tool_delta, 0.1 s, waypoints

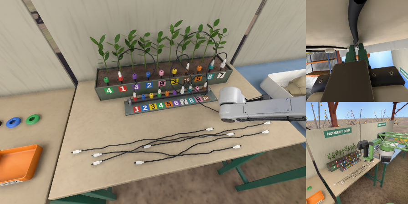R 495 518 345, 82 57 -3, 3 0 100, 11. Base. Head -12 50. Camera 536, 0 77 64, 100 0 0

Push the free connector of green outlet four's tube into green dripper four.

R495500495502501501489 B500500500 E501500
